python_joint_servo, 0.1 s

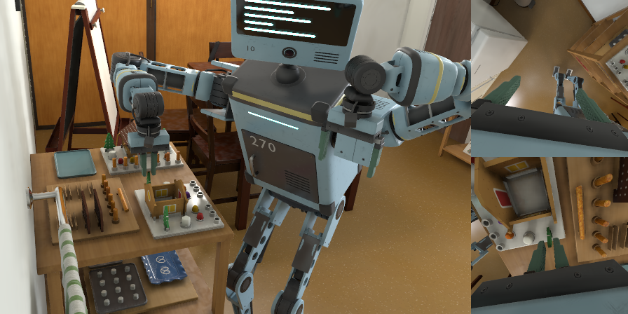R joints 130 61 -102 128 96 -87 6, 396 -263 87, -1 0 -100, 86 -51 0, 17. L joints 23 126 35 126 -44 90 -132, 316 295 289, 0 0 -100, 0 -100 0, 110. Torso joints 416. Base. Camera 1252 622 740, -75 -51 -43, -59 80 8
right.servo_j([2.273, 1.071, -1.775, 2.228, 1.684, -1.514, 0.102])
right.gripper.move(0.017)
left.servo_j([0.400, 2.204, 0.606, 2.198, -0.761, 1.564, -2.300])
left.gripper.move(0.110)
torso.move(0.416)
base.move(0.000, 0.000, 0.000)

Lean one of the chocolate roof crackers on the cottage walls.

right.servo_j([2.326, 1.064, -1.722, 2.215, 1.757, -1.582, 0.092])
